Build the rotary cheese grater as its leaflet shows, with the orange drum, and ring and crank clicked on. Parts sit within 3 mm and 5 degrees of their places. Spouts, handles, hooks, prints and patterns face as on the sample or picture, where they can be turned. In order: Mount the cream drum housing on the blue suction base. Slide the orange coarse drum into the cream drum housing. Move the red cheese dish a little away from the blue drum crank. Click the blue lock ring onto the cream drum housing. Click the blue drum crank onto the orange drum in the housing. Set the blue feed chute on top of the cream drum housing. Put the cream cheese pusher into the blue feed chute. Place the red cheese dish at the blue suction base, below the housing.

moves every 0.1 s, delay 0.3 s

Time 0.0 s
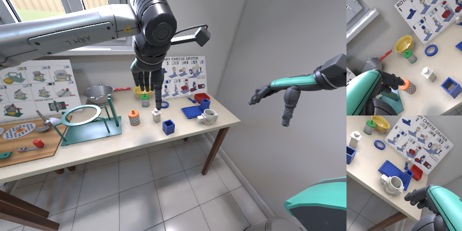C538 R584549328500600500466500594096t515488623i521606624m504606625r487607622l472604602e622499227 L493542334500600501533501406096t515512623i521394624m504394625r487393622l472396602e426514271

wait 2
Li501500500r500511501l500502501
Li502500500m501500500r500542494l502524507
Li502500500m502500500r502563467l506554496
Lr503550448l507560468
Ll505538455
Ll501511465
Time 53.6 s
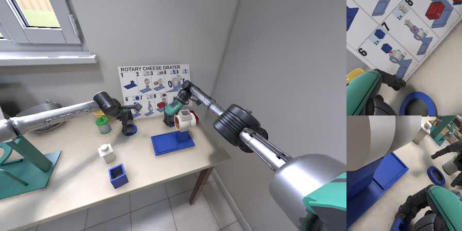C538 R509610375500600500415500448019t515526625i524559626m506560625r490540566l479540559e553552314 L453602362500600500506500400095t515509624i524399626m507397626r490460566l479460559e411538265

Rt502524492r500500497l501501498 L500512501500499500500t500495501i500500499m500502500
Rr500500497l500500498 L500513501500499501500t500492501i500502500m500504500
L500511500m500504500
Rm500489495r500500497l500500498 L500508500t500496500i500499499m500504500
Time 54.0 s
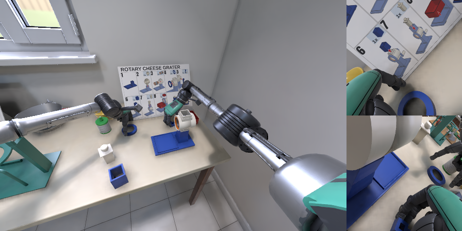C538 R509610375500600500415500448017t515528625i524559625m506559625r490540563l479540556e552552314 L453604362500600500507500400095t515509624i524399626m507397626r490460566l479460559e412539266

L500504500t500497500i500497498m500504500
L500502500t500496500i500496498m500504500
Rr499501498l500501498 Lt500496500i501491498m500505500
Lt500496500m500505500
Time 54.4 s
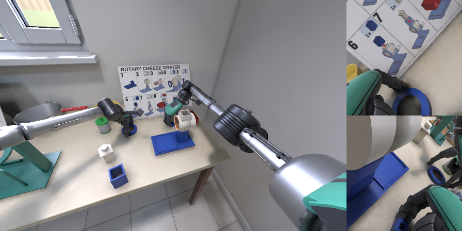C538 R509610375500600500415500448017t515528625i523559626m506559625r491540560l479540554e552552314 L453608363499600500508500400082t515501625i523405627m507402626r490460566l479460559e413541266

Lt500497500m500505500
Rr500502499l500501499 Lt500496500m500505500
Lt500492500i500502501r500500499
Lt501471497i499513503m500514499r500500497l500500498
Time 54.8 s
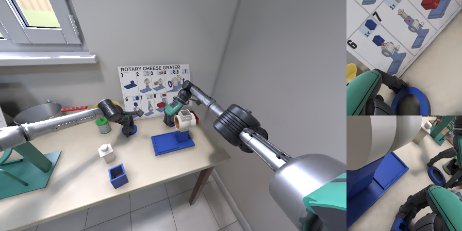C538 R509610375500600500415500448017t515528625i523559626m507559625r490541557l478541552e552552314 L453609363499600500508500400078t515497625i524400626m507407625r490460566l479460559e413542266

L500500500t503453490i498523504m499524496
Lt503450486i498524502m499529494r500500497l500500497
Lt503450485i499523501m499532493r500500497
Lt503450484i499524500m500532493r500500497l501499498
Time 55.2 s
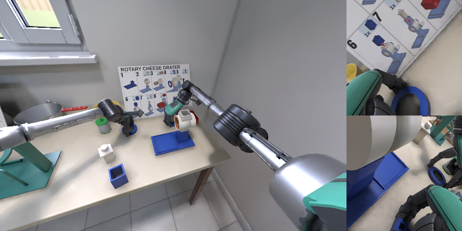C538 R509610375500600500415500448017t515528625i523559626m507559625r490542556l478542551e552552314 L453609363499600500508500400073t516492625i524402627m506407625r490460565l479460559e413542266

Li499523500r500500497l501499498
Lr500500497l500499498
hold
Lm501532493r500499497l500500498
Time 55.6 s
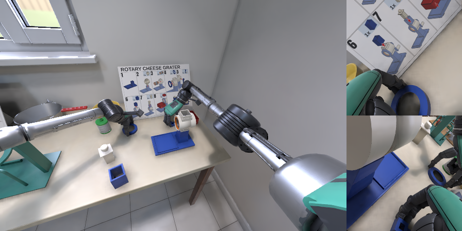C538 R509610375500600500415500448017t515528625i523559626m507559625r490542556l478542551e552552314 L453609363499600500508500400068t516490625i524406627m505408625r490460561l479460556e413542266

hold
Ll500499498
L500499500
R500499499 L500497500r499499499l500499499
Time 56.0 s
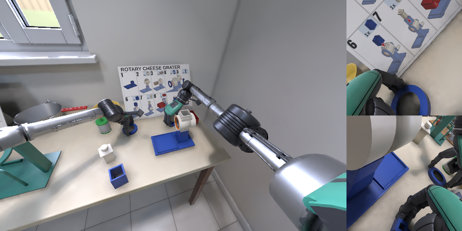C538 R509610375500600500415500448017t515528625i523559626m507559625r490542556l478542551e553552314 L453609363499600500508500400068t516490625i524406627m505408625r490459558l479459553e413542266

R500496499 L500495500
R501491500498501501500 L500492500500499498500
R501486500497502501500 L501490500500498496500
R501481500496504502500 L501489499500498494500
R503479501495507503500 L502489498499497492500
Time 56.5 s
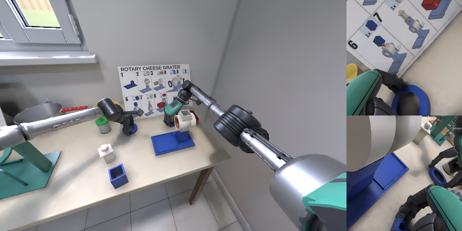C538 R509609375500600500415500448017t515528625i523560626m507559625r490542556l478542551e554553313 L453608362499600500508500400068t516490625i524406627m506408625r490458556l478458551e413541266

R505477501493509504500 L505489498499496488500
R507477500491511504500 L508491497499494486500
R510479500489512505500 L511493495499493484500
R512482500488512506500 L514493493499493482500
